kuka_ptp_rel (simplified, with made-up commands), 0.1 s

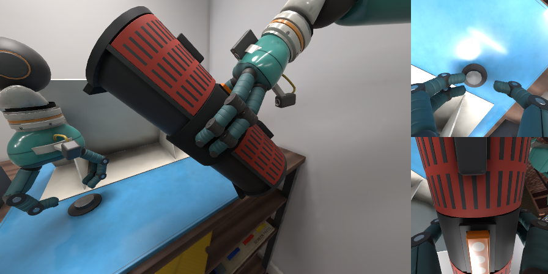R joints 73 65 -60 114 -71 53 58, 412 -50 1006, 0 68 -73, -100 0 1, 104, tips 0 -61 146, 12 60 147, -12 60 147. L joints 108 55 -123 99 108 -48 15, 459 214 856, -2 -2 -100, -80 60 0, 43, tips 0 31 130, 12 -29 130, -12 -30 130. Torso joints 484. Base. Head -9 23. Camera 200 -15 1076, 91 -15 -39, -16 -99 0

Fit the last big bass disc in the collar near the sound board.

R: GRIP(89.1)
L: PTP_REL {A1 -0.12, A2 -0.01, A3 -0.01, A4 -0.10, A5 -0.02, A6 0.06, A7 -0.09}
L: GRIP(43.6)
